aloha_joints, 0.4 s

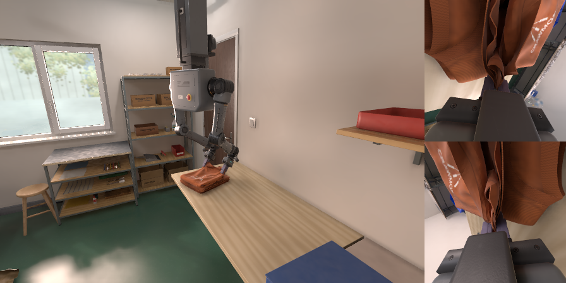R joints -8 -7 -14 71 7 -105 -81, 182 -106 885, -67 -1 -75, 75 0 -67, 11. L joints -9 -8 -9 71 -7 -105 -71, 180 109 885, -67 0 -74, -74 0 67, 11. Torso joints 717. Base. Camera -966 -1142 1587, 68 68 -27, 70 -71 -2
[-0.155, -0.147, -0.159, 1.242, -0.116, -1.837, -1.242, 0.11, -0.144, -0.125, -0.251, 1.236, 0.117, -1.834, -1.405, 0.11, 0.717, 0.000, 0.000, 0.000]

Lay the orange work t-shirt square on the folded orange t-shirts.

[-0.079, -0.164, -0.124, 1.105, -0.111, -1.855, -1.259, 0.06, -0.069, -0.149, -0.211, 1.096, 0.112, -1.853, -1.423, 0.06, 0.717, 0.000, 0.000, 0.000]
